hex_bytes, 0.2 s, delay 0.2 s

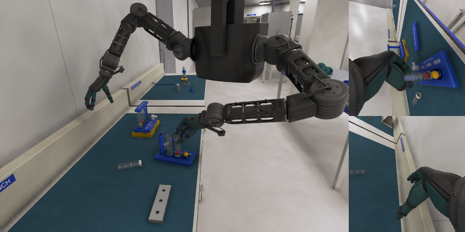R -382 317 974, 0 100 0, -63 0 -78, 96, tips 15 -12 123, 21 106 124, 4 106 125, -13 107 122. L -7 444 805, -72 68 -11, 15 1 -99, 23, tips 16 -26 124, 24 -63 126, 6 -65 125, -11 -41 57. Base. Camera 555, -2 38 92, 100 5 0

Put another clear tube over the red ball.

800800800800800800000800800800800800800800800800800800800800800800800800800E9B80182B80D8057E5804800800800800800800800800800
